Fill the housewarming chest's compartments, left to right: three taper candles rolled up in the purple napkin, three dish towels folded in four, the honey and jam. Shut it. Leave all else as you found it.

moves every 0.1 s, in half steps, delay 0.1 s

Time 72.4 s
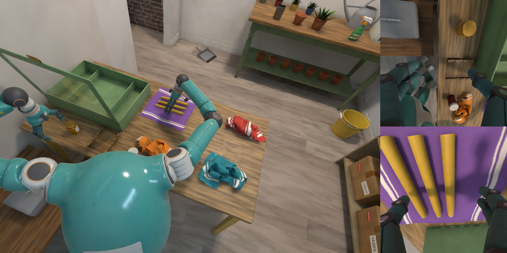C554 R495739466478597508464500407122t500430646i512569646m488569647e548691399 L363695378505599513536486592084t500552646i512450647m488450647e313647313

R500498511497500490500
R498498510497500490500
R500500511497498490500
R500500511497498490500
R498500510495500490500
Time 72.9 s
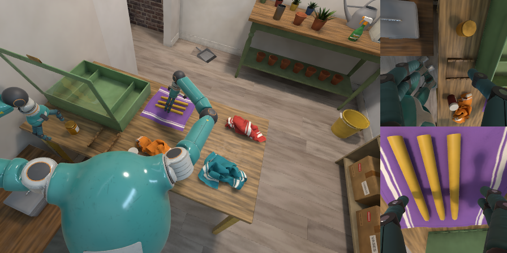C554 R495739468486599505465500407124t500428645i512570646m488569647e541689403 L363695378505599513536486592084t500552646i512450647m488450647e313647313

R498500510495500490500
R500500511497500490500
R500500511497500490500
R498500510497500490500
R498500510497500490500
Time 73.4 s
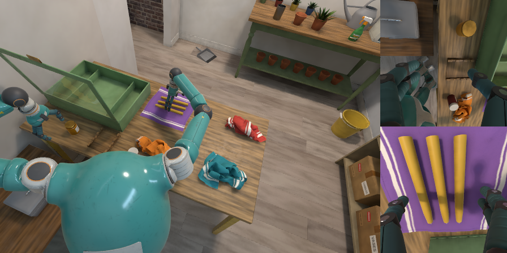C554 R495739471495600501465499407124t500428645i512570646m488569647e534687406 L363695378505599513536486592084t500552646i512450647m488450647e313647313

R500500506498500493500
hold
hold
hold
hold
hold
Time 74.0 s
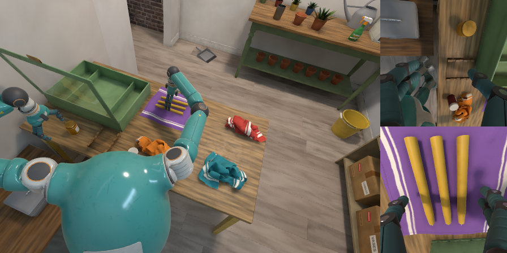C554 R495739472500600500464500407124t500428645i512570646m488569647e531686408 L363695378505599513536486592084t500552646i512450647m488450647e313647313

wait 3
R503510499
R504520500
R504526500
R502526501
R503526499
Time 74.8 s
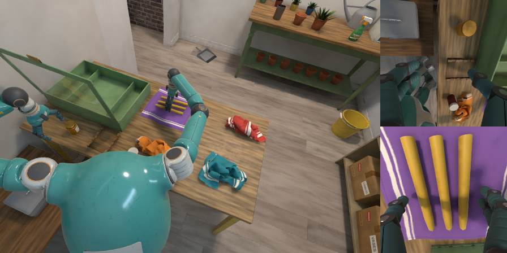C554 R496743472500600500464500407124t500428645i512570646m488569647e531688407 L363695378505599513536486592084t500552646i512450647m488450647e312647313

R504522500
R503514499
hold
R500500500
hold
Rt500505500i500495500m500496500
Rt500513500i500488500m500488500
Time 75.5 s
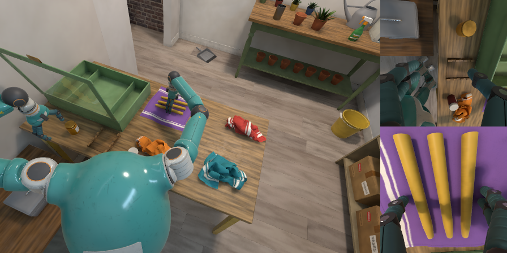C554 R496747472500600500465500407124t500428645i512570646m488569647e531690407 L363695378505599513536486592084t500552646i512450647m488450647e312647313

Ri500488500m500488500
Rt500509500i500488500m500489500
Rt500505500i500488500m500489500
Rt500505500i500488500m500489500
Rt500505500i500488500m500489500
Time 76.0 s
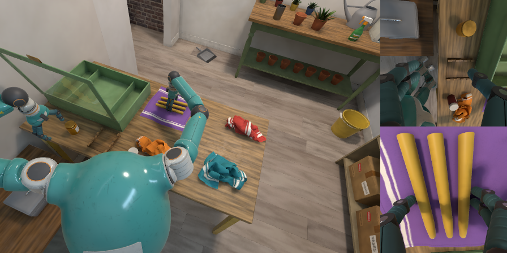C554 R496747472500600500464500407094t500443646i512553647m488554647e531690407 L363695378505599513536486592084t500552646i512450647m488450647e312647313

Rt500507500i500489500m500489500
Rt500508500i500495500m500495500
Rt500509500i500495500m500495500
Rt500509500
Rt500498500i500499500m500499500
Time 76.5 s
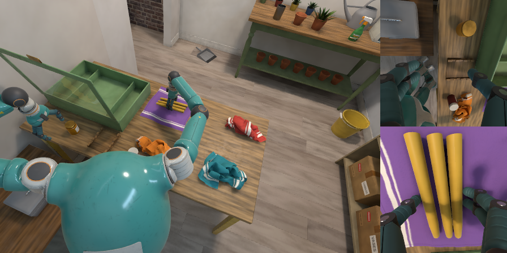C554 R496747472500600500464500407071t500453646i512541647m488542647e531690407 L363695378505599513536486592084t500552646i512450647m488450647e312647313

Rt500501500i500495500m500495500
Rt500506499i500493499m500491499
Rt500509499i500492499
Rt500509499i500492499m500491499
Rt500503500i500505500m500503500
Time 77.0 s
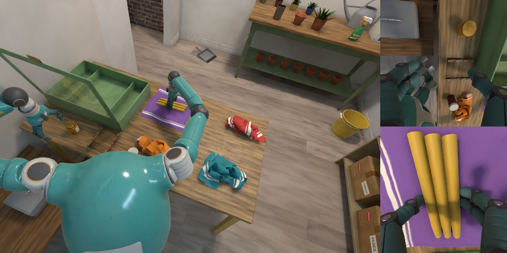C554 R496747472500600500464500407060t500458645i512534646m488536646e531690407 L363695378505599513536486592084t500552646i512450647m488450647e312647313

Rt500503500m500504500
Ri500506500m500504500
Rt500503500i500503500m500502500
Rt500503500i500500501
Rm500499500
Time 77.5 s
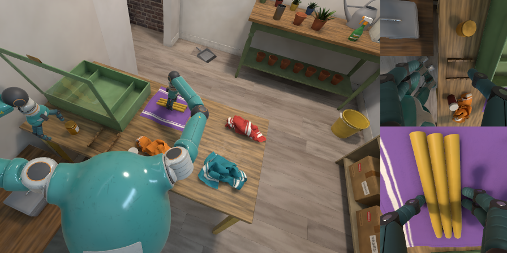C554 R497747472500600500464500407063t500460645i512540646m488540646e531690407 L363695378505599513536486592084t500552646i512450647m488450647e313647313

Ri500499500
hold
Rm500498500
hold
hold
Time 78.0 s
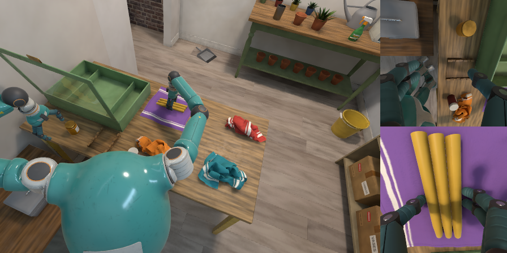C554 R496747472500600500464500407062t500461646i512539647m488540646e531690407 L363695378505599513536486592084t500552646i512450647m488450647e312647313

Rm500497500
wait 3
Rm500497500
hold
Rt500501500
hold
Rm500496500
hold
hold
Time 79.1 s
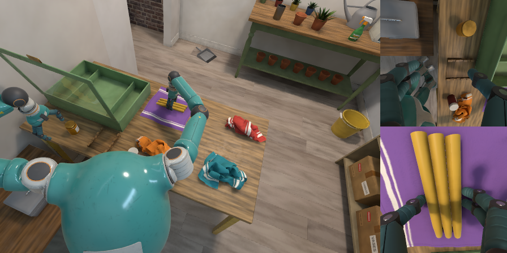C554 R496747472500600500464500407061t500460646i512539646m488539647e531690407 L363695378505599513536486592084t500552646i512450647m488450647e312647313

Rt500495500i500505500m500503500
Rt500494500m500504500
Rt500494499m500504500
Rt500498500m500503500
Rm500502500
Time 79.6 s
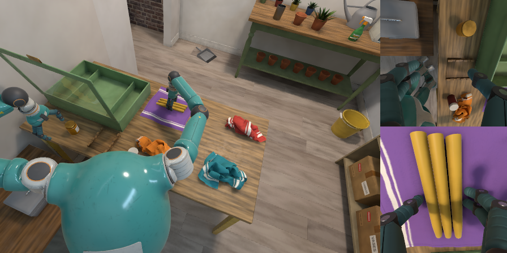C554 R497747472500600500464500407071t500455645i512543646m488542647e531690407 L363695378505599513536486592084t500552646i512450647m488450647e312647313

hold
hold
R500498500
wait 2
R500494500
R500484500
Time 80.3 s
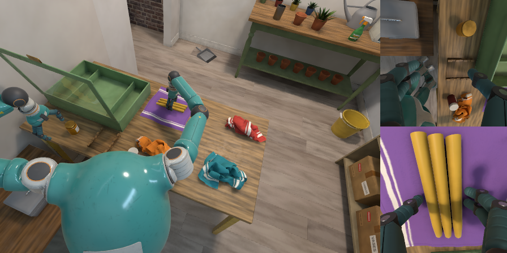C554 R497747472500600500464500407071t500455646i512544646m488543647e531690407 L363695378505599513536486592084t500552646i512450647m488450647e312647313

R499474502
R499466502
R500460500
R500458500
R500468500
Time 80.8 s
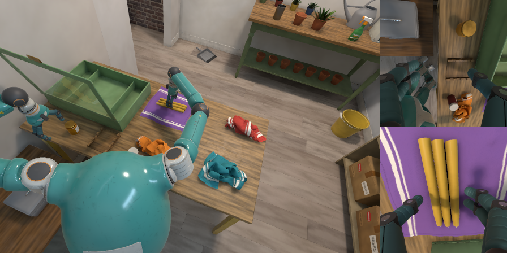C554 R496739472500600500464500407071t500455646i512544646m488543647e531687407 L363695378505599513536486592084t500552646i512450647m488450647e312647313

R500486500
hold
R502500501
hold
R504488484500498500500t500508500i500491500m500492500 L496504509
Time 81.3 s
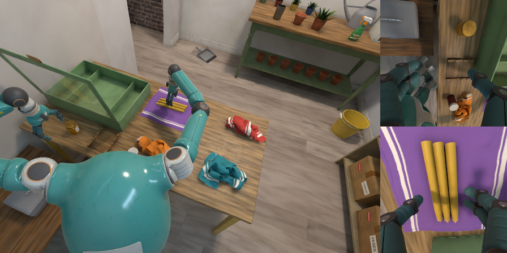C554 R497735472500600500464500407071t500455646i512544646m488543647e532685408 L363695378505599513536486592084t500552646i512450647m488450647e312647313

R511470459500494500500t500512500i500488500m500488500 L489514528
R518456441500490500500t500512500i500488500m500488500e563482475 L484520541
R519452434500488500500t500503500i500498500m500497500 L485520546
R517452434499490502500t500502500i500498500m500497500 L485520546
R517454434497490501500t500503500i500498500m500498500 L485522546
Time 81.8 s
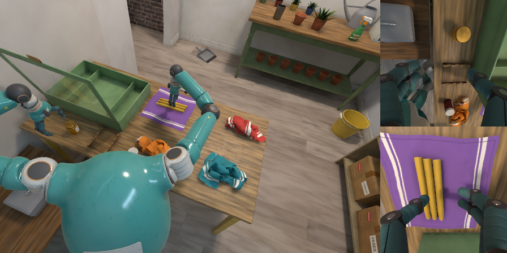C554 R500726460500600501471501404050t500466646i512533647m488533647e543682403 L360699387505599513536486592084t500552646i512450647m488450647e313647318

R518452436498488499500t500507498i500495499m500495499 L484520543
R516452436498488499500t500502500i500499500m500498500e546462470 L484522541
R509454433499488502500i500499500e544454470 L485524539
R500460432499484502500e537464471 L486526535
R490466430498480499500t500499500m500501500 L489528530
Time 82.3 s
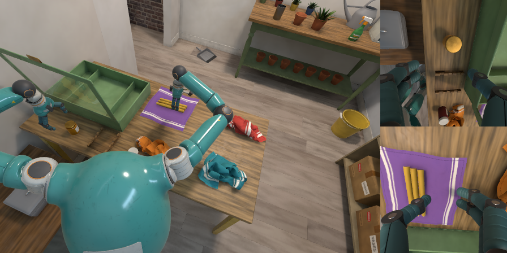C554 R503714442500600501482501402044t500469646i512530646m488530647e556674395 L356705398505599513536486592084t500552646i512450647m488450647e313649326

R482468429498476499500 L493532525
R475472426497474501500 L493534523
R475474426497474501500e511482489 L492534521
R472474427500474500500e505468491 L492534521
R472474427500474500500e502470494 L493536519
